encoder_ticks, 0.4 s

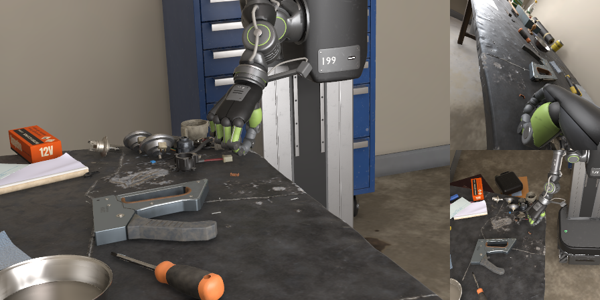R joints 166 12 -20 126 -86 -22 107, 430 -348 21, 0 0 -100, 62 -78 0, 0, tips 18 43 97, 22 59 96, 6 50 68, -12 46 61, -26 44 56. Torso joints 574. Camera 1653 -757 429, -91 28 -30, 31 95 -5
3932,2179,1818,3485,1065,1800,3262,0,18,43,97,22,59,96,6,50,68,-12,46,61,-26,44,56,574

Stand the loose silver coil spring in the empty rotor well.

3984,2196,1727,3458,1186,1834,3054,0,19,45,96,22,57,95,6,50,68,-12,46,61,-26,44,57,573
